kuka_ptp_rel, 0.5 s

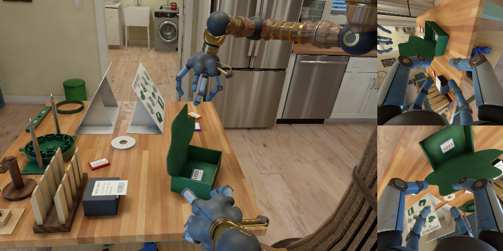R joints 53 84 -83 120 74 -99 59, 649 -237 335, 22 -9 -97, 97 11 21, 90, tips 0 -54 179, 55 0 179, 0 55 179, -55 0 179. L joints 83 48 -91 105 103 -69 -22, 611 221 187, 16 -86 -49, -76 21 -62, 70, tips 0 44 178, 44 0 179, 0 -45 179, -45 0 179. Torso joints 392. Base. Camera 664 789 748, 0 -88 -48, -100 -3 5

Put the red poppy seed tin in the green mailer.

R: PTP_REL {A1 0.45, A2 -0.05, A3 0.31, A4 -0.49, A5 0.18, A6 -0.11, A7 -0.35}
R: GRIP(89.6)
L: PTP_REL {A1 0.05, A2 -0.01, A3 -0.03, A4 0.05, A5 -0.02, A6 0.01, A7 0.00}
L: GRIP(69.4)
